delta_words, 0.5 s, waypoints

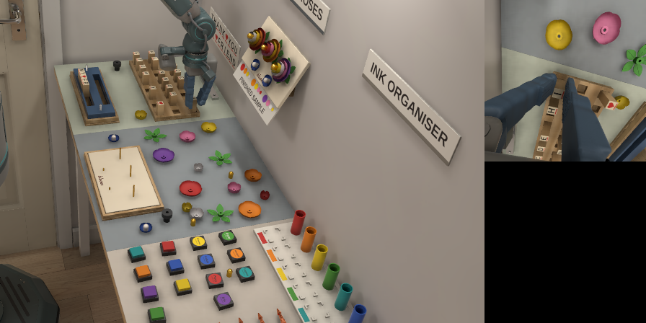R -16 987 1497, 0 100 0, -94 0 -35, 17. Base. Camera 1886, 8 62 78, 99 -13 0

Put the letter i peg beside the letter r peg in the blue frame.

R left 21 up 54 ccw 1 close 17 B500500500
